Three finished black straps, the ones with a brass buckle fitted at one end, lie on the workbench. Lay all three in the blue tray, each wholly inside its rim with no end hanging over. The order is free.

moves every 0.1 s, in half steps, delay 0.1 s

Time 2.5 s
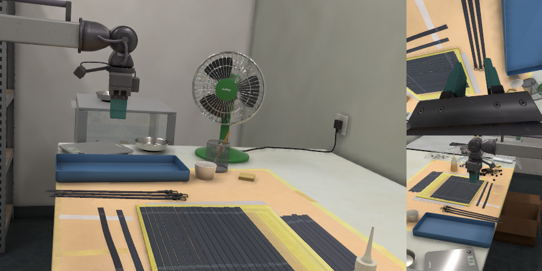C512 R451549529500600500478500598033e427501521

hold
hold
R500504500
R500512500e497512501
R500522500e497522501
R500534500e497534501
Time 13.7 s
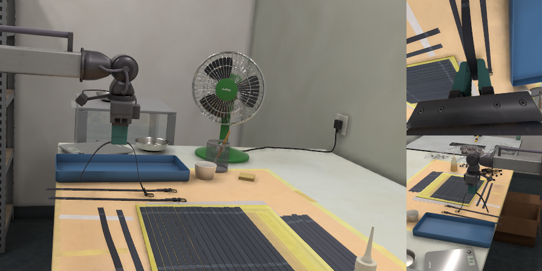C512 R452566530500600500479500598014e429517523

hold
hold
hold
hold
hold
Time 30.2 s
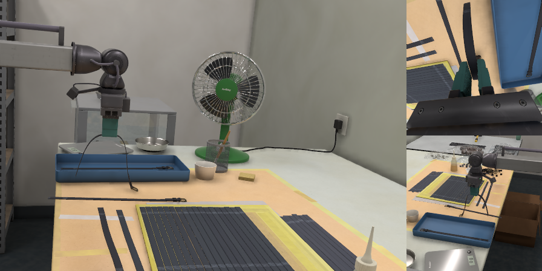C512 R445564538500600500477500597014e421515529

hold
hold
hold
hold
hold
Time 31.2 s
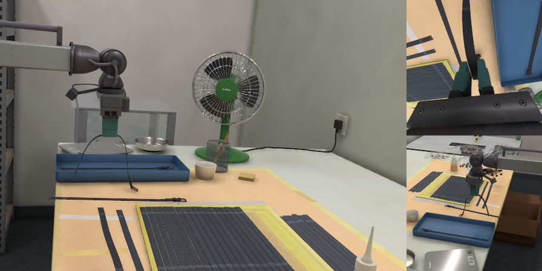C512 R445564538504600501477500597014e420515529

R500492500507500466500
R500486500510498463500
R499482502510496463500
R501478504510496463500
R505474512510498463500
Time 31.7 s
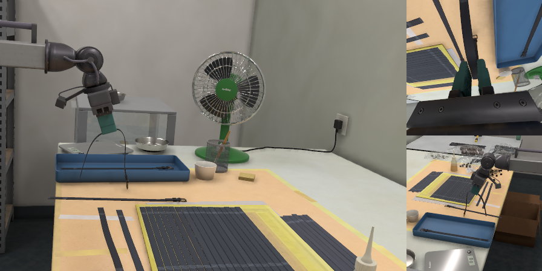C512 R445561538531595508476500597014e406515525

R512470535510498463500
R520468563509496465500
R527468585509496467500
R532470595507496473500
R533492599502496494500
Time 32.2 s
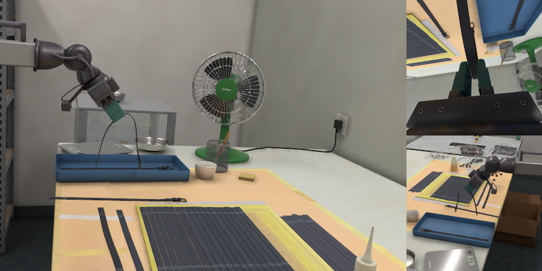C512 R449553553561577517473500596014e397515531

R534518602495496515500
R534530597491496529500
R527532591491496535500
R512530567490496537500
R494528538488496536500
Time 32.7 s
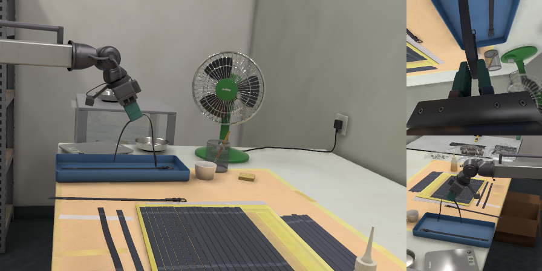C512 R457558578545588514470500595014e412515556

R472524510489498534500
R456520492489500534500
R451516484488500536500
R451510482488500536500
R459506485490500530500
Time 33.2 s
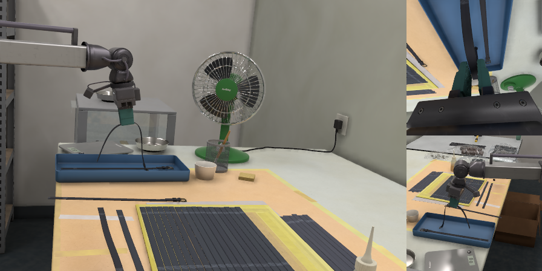C512 R448564578514599505469500595014e419515563

R468502488492500525500
R482502492495500515500
hold
hold
hold
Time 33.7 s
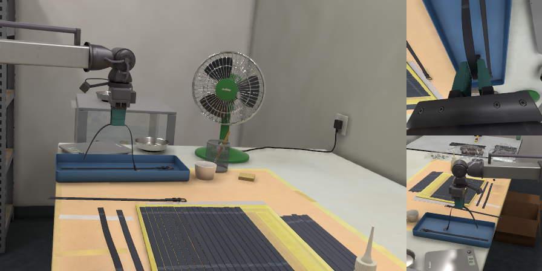C512 R443564576500600500468500595014e421515563

hold
hold
hold
hold
hold
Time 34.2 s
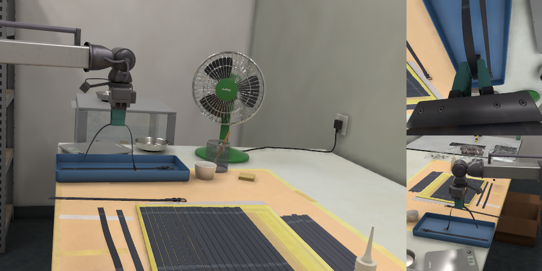C512 R443564576500600500469500595014e421515563

hold
hold
hold
hold
hold
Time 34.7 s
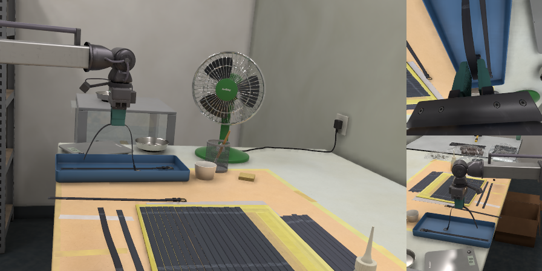C512 R443564576500600500469500595014e421515563

hold
hold
hold
hold
hold
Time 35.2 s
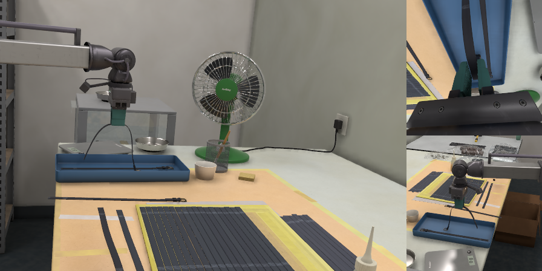C512 R443564576500600500469500595014e421515563

R500508500e500508500
R500522500e500522500
R500536500e500536500
R500548500e499542502
R500556500e499544502
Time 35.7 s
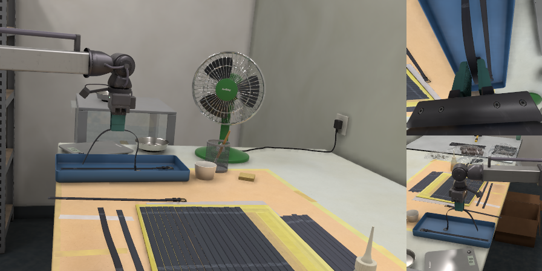C512 R443568576500600500469500595014e421519563

R500558500e499546502
R500558500e500546500
R500560500e500546500
R500560500e500546500
R500558500e500544500
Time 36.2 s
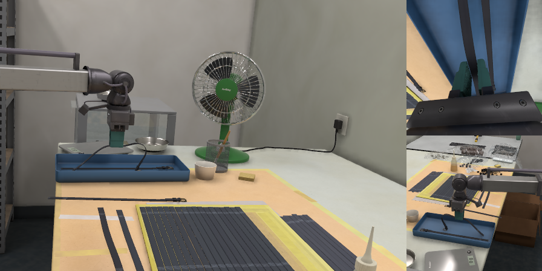C512 R443582576500600500469500595014e421532563

R500556500e500544500
R500558500e500546500
R500558500e500544500
R500556500e500544500
R500550500e500544500
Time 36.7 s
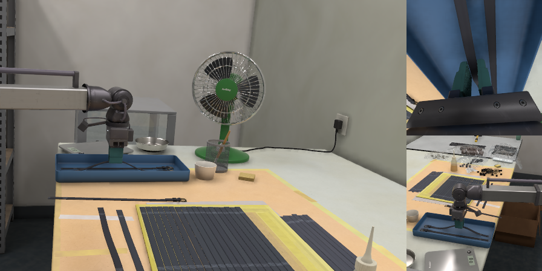C512 R443594576500600500469500595014e421544563

R500536500e500536500
R500520500e500520500
hold
R500498500
hold
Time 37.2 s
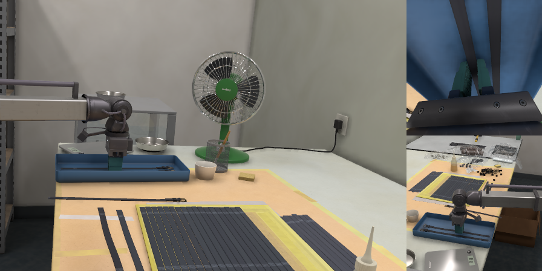C512 R443601576500600500469500595014e421552563

hold
R500500500500500500512
hold
hold
hold
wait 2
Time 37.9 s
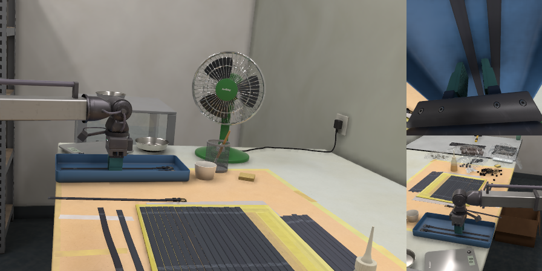C512 R443601576500600500469500595026e421552563

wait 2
R500496500
R500484500e500484500
R500468500e500468500
R500454500e500458500
R500454500e500454500
R500462500e500462500
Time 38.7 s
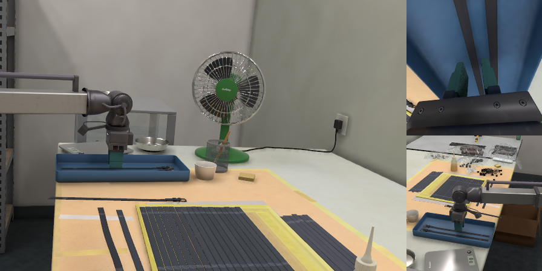C512 R443595576500600500469500595026e421546563

R500478500e500478500
hold
hold
R504502476
R509500446500504500500
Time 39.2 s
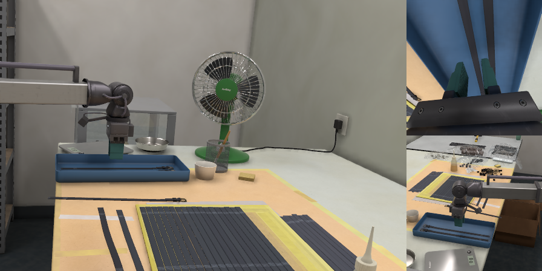C512 R443590576500600500469500595026e421541563

R514500416500506500500
R517500401500506500500
R519500390500506500500
R520500387500508500500
R519500389500508500500
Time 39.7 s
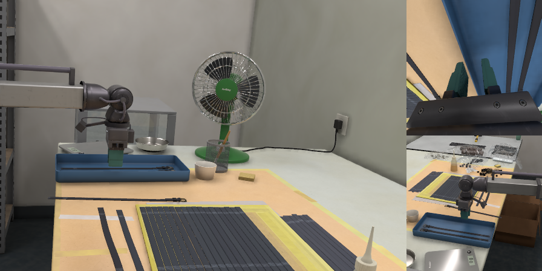C512 R446590558500600500472500596026e424541544

R518500392498508499500
R516500400498506499500
R513500414500506500500
R510500436500504500500
R508500454
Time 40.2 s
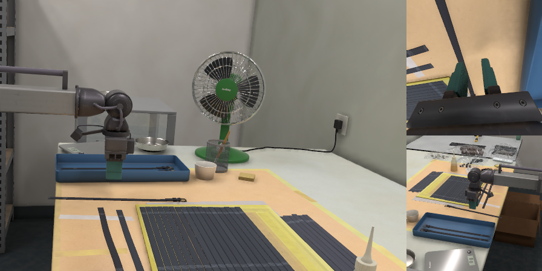C512 R451590527500600501479499598026e427541520

R505500477498502499500
hold
hold
hold
R500504500
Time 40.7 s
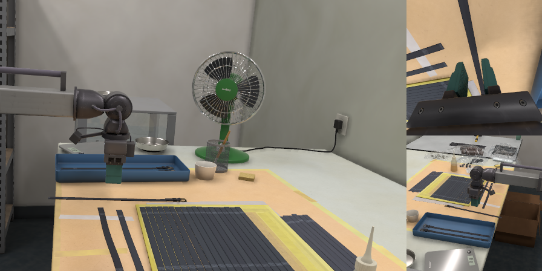C512 R452590521500600500481500598026e428541515

R500518500e500518500
R500536500e500534500
R499546502e500544500
R499544502e500544500
R500534500e500534500
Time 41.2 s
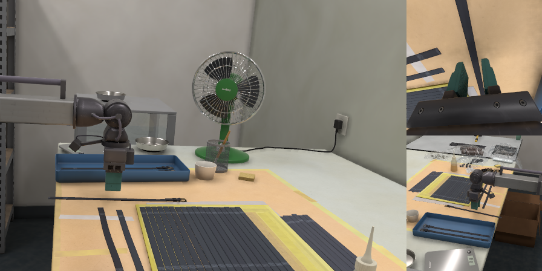C512 R452596521500600500481500598026e428547515

R500518500e501518498
hold
hold
hold
R500504500
R500512500e501512498
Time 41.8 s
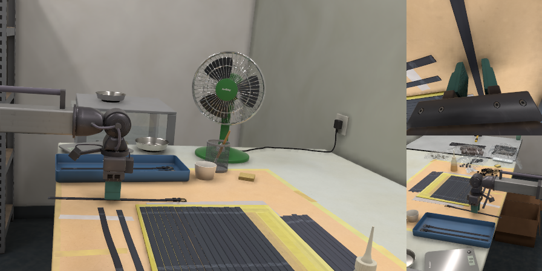C512 R452600521500600500481500598026e428552515

R500514500e501514498
hold
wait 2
R500500500500500500497
hold
hold
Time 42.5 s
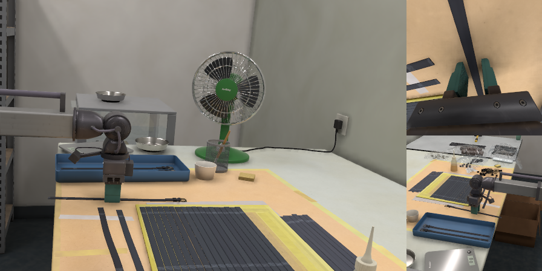C512 R452602521500600500481500598026e428554515

hold
R500500500500500500497
hold
R500500500500500500497
hold
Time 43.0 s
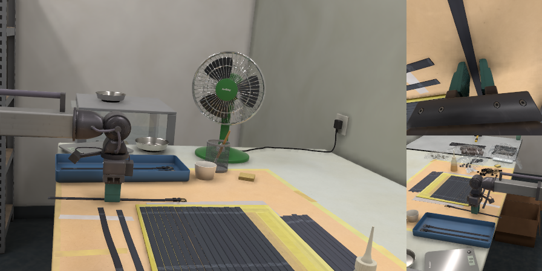C512 R452602521500600500481500598018e428554515

R500500500500500500497
hold
R500500500500500500497
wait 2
R500498500500500500496
R500492500500500500509e500492500
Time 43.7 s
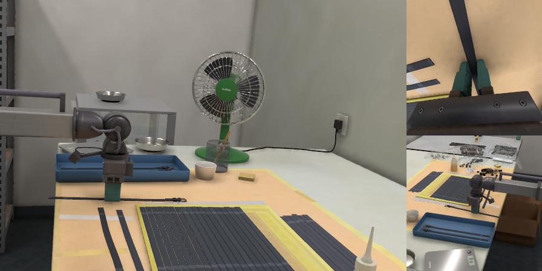C512 R452602521500600500481500598014e428554515

R500480500e500480500
R500504500e500502500
hold
hold
hold
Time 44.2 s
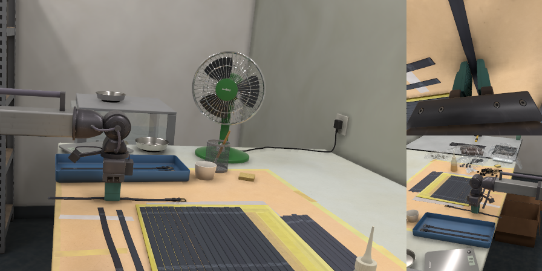C512 R452602521500600500481500598013e428554515

hold
R500496500500500500497
R500488500500500500509e500488500
R500474500e500476500
R500462500e500462500
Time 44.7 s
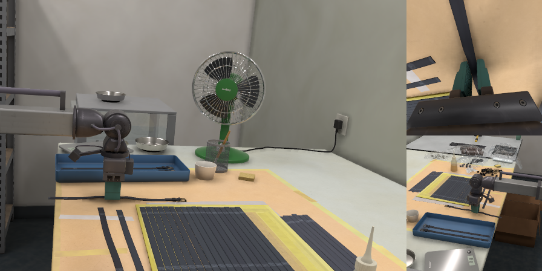C512 R452601521500600500481500598011e428552515

R500450500e500456500
R500440500e500454500
R500440500e500454500
R500442500e500456500
R500440500e500456500
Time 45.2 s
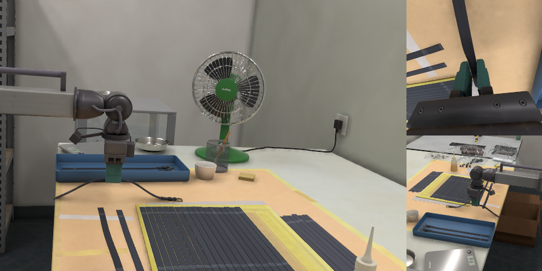C512 R452589521500600500481500598013e428541515

R500442500e500456500
R500442500e500454500
R500442500e500456500
R500442500e500456500
R500442500e500456500
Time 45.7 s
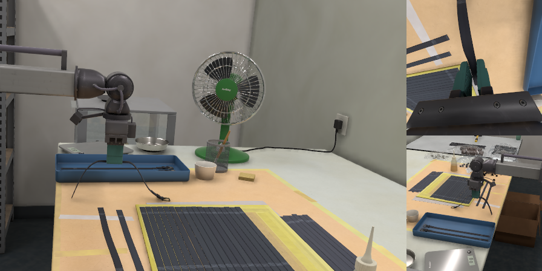C512 R452576521500600500481500598013e428529515

R500444500e500456500
R500450500e500456500
R500462500e500464500
hold
hold
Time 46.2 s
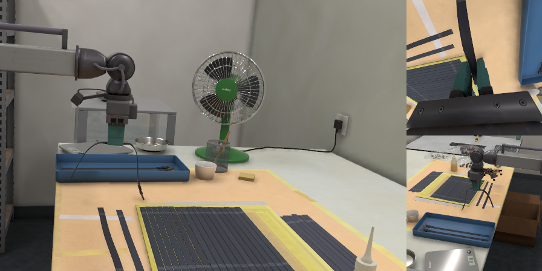C512 R452565521500600500481500598013e428517515

hold
R500500500
hold
hold
hold
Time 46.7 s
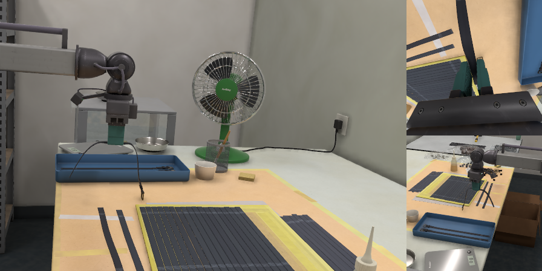C512 R452565521500600500481500598013e428516515

hold
hold
hold
hold
hold
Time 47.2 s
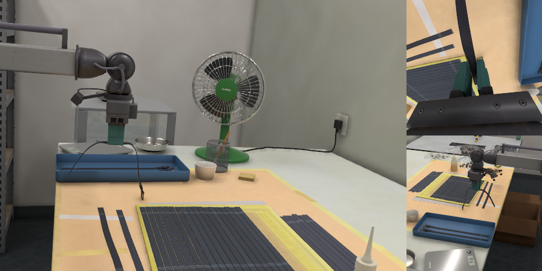C512 R452565521500600500481500598013e428516515

hold
hold
hold
hold
hold
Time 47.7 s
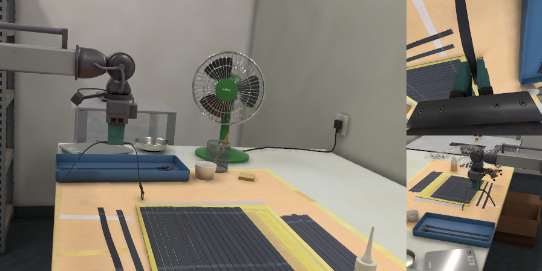C512 R452565521500600500481500598013e428516515

R517498506502500486500
R534496511505500472500
R540492513507500465500
R542490514508500463500
R542486514508500463500
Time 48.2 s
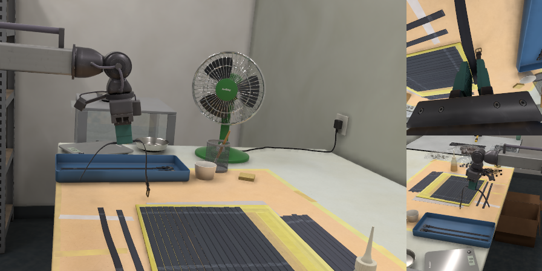C512 R459564524519598504481500598013e426516515

R541482517507500465500
R538476540507498465500
R534472564507496465500
R532470576508496463500
R532466578508496463500
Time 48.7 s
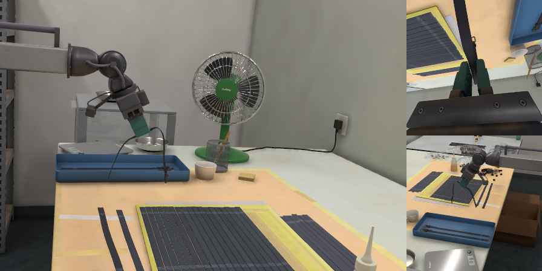C512 R468559532546588510479500598013e422516520

R532462578508494463500
R530462577509494467500
R516474573505494478500
R500488565502494492500
R492496565501494498500
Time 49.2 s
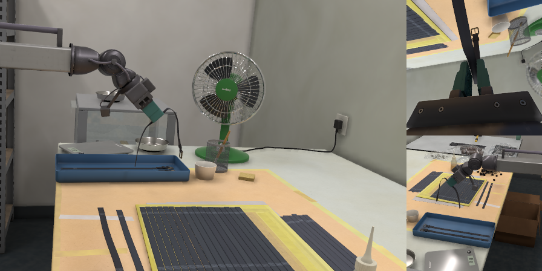C512 R475551553568571518474500597013e419516534

R492498565
R492500565500496500500
R490500562500494500500
R490500562500494500500
R492500558500494500500
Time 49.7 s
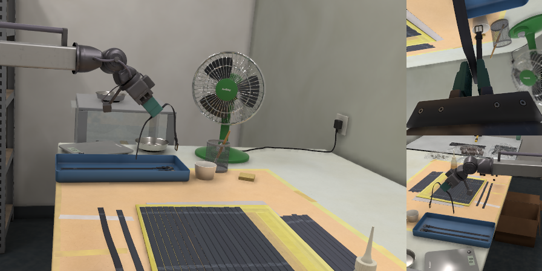C512 R472551570567571521470500595013e417516547

R496500539
hold
hold
hold
hold
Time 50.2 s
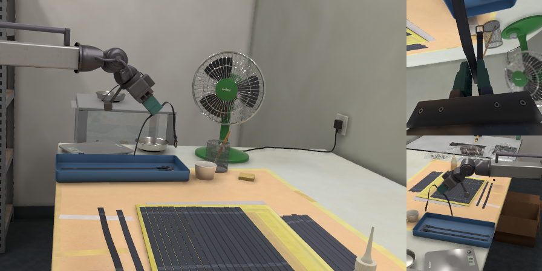C512 R472551577567571522468500595013e417516554

hold
hold
hold
R500504500
R500512500e498512499
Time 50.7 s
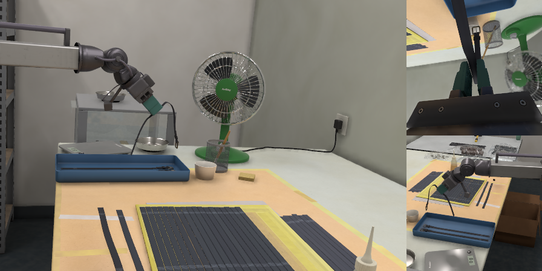C512 R472551577567571522468500595013e417516554

R500518500e498518499
R500514500e498516499
hold
hold
hold
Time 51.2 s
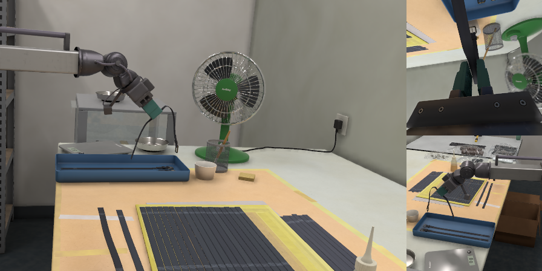C512 R472554577567571522468500595013e417519554

hold
hold
hold
R498502499
R490510497498500508500
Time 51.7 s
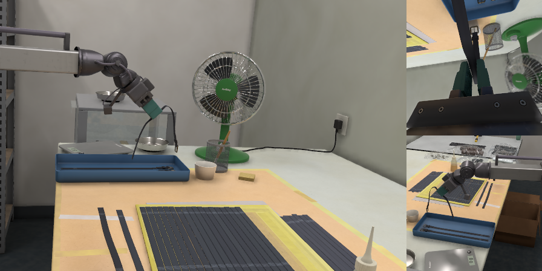C512 R472553577567571522468500595013e417519554

R481520494495500515500
R475522492493500521500
R475522492493500521500
R475522492493500521500
R475522492493500521500
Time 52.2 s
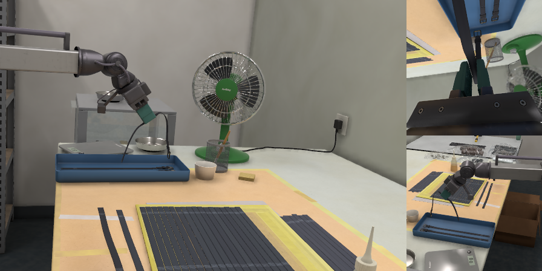C512 R466558575556581519468500595013e417519554

R475522492493500521500
R476520490493500521500
R478518491493500521500
R477514493493500521500
R475514492493500521500
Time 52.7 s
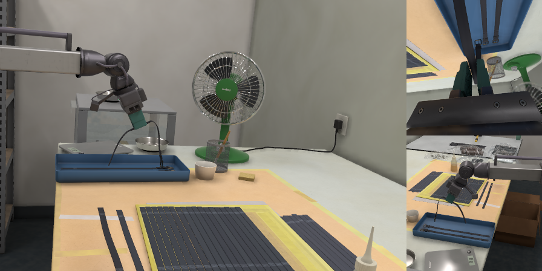C512 R460563573541590514468500595013e418519554

R475514492493500521500
R475512492493500521500
R475510492493500521500
R475508492493500521500
R477508493494500519500
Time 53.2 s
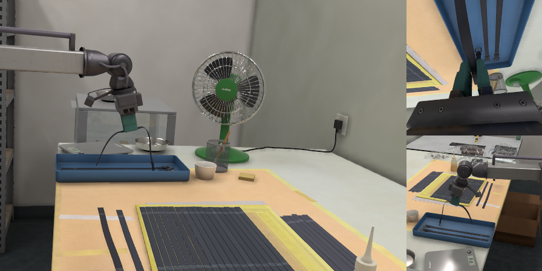C512 R453566571522597508468500595013e420519555

R477508493493500521500
R475506492493500521500
R475504492491500520500
R477500493492500518500
R487500496496500511500
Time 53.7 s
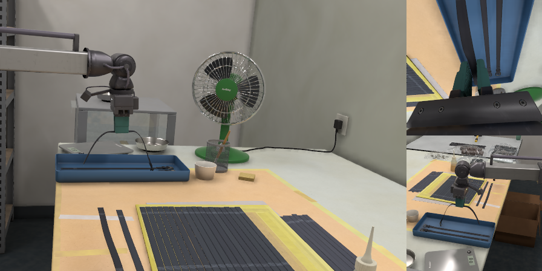C512 R447568568504600501468500595013e423519556

hold
hold
R500500500
hold
hold
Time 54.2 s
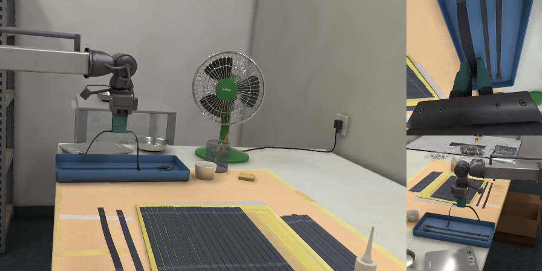C512 R445568568500600500468500595013e423519556

hold
hold
hold
hold
hold
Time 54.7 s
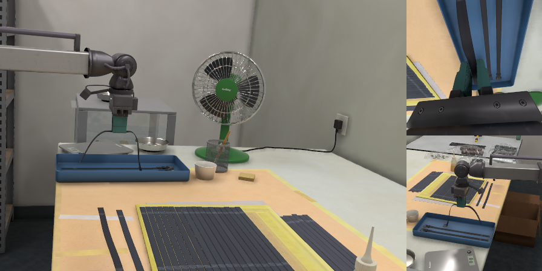C512 R445568568500600500468500595013e423519556

hold
hold
hold
hold
hold
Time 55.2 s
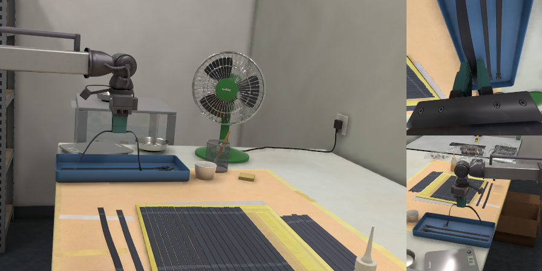C512 R445568568500600500468500595013e423519556

hold
hold
hold
hold
hold
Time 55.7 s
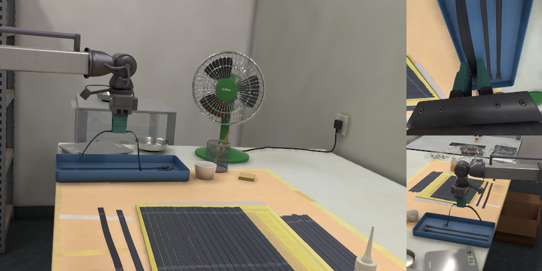C512 R445568568500600500468500595013e423519556

hold
hold
hold
hold
hold
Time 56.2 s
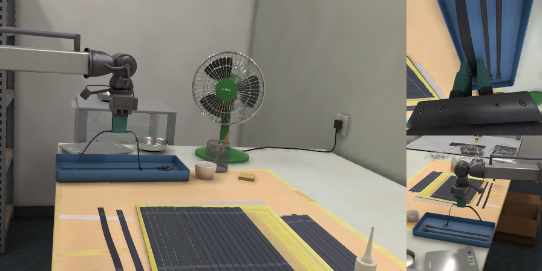C512 R445568568500600500468500595013e423519556

R500502500
R500512500e502512501
R500526500e502526501
R500540500e502538501
R500552500e502544501
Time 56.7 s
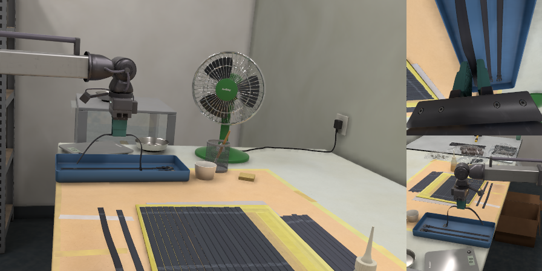C512 R445571568500600500468500595013e423522556

R500558500e502546501
R500558500e502544501
R500558500e502544501
R500560500e502544501
R500558500e502544501
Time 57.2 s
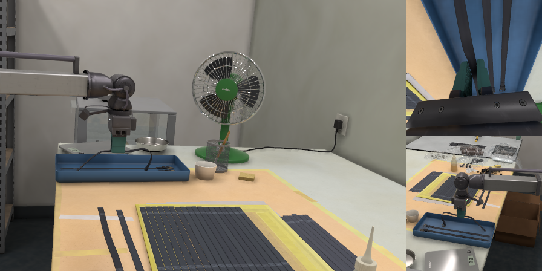C512 R445584568500600500468500595013e423534556

R500558500e502544501
R500560500e502546501
R500558500e502546501
R500552500e502546501
R500540500e502540501
